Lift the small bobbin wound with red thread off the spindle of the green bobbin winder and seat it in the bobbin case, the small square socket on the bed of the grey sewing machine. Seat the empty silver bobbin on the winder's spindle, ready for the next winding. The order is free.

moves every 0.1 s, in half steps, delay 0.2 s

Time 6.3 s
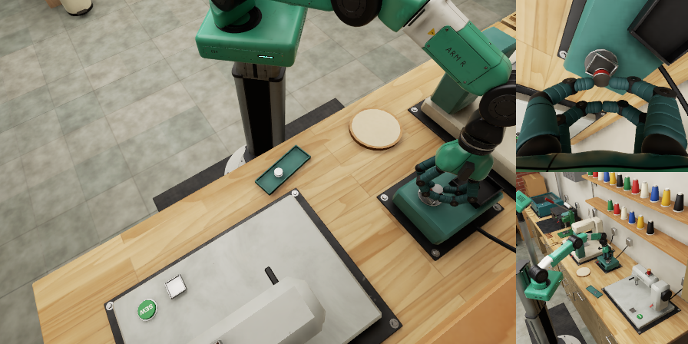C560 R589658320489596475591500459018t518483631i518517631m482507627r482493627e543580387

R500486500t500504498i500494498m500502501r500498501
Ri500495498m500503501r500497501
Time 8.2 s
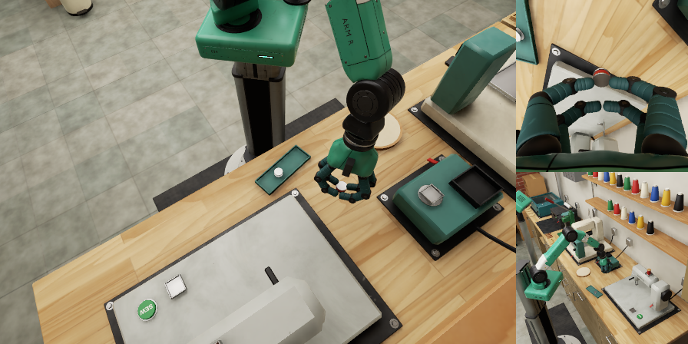C560 R532656322489596475590499457018t518483631i518517631m482509628r482491628e512544387

R386506490500504500500i500494497m500501500r500499500
R388506486
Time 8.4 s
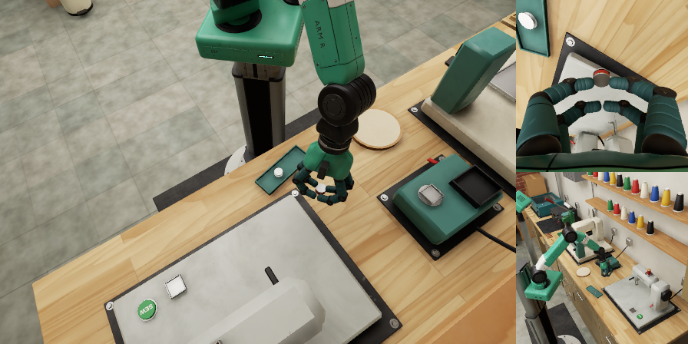C560 R520656322488596475590500456018t518483631i518517631m482509628r482491628e506542385

R388506481500502500500
R390506476
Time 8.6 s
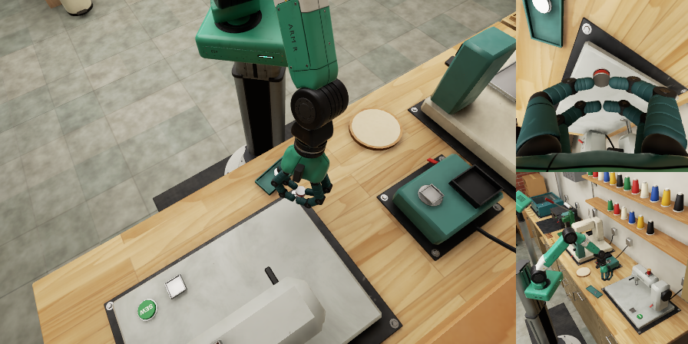C560 R508657321488596475589499455018t518483631i518517631m482509628r482491628e500540384

R390504472501502503500i500493497m500499500r500501500
R394504467
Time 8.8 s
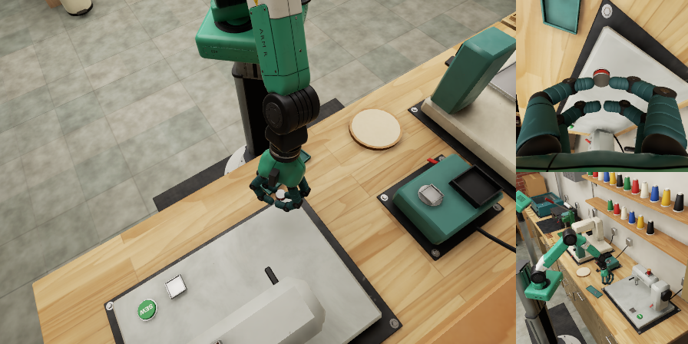C560 R497658319488596475589499454018t518483631i518517631m482510628r482490628e493540382

R395506461500504500500t500505497
R399506452
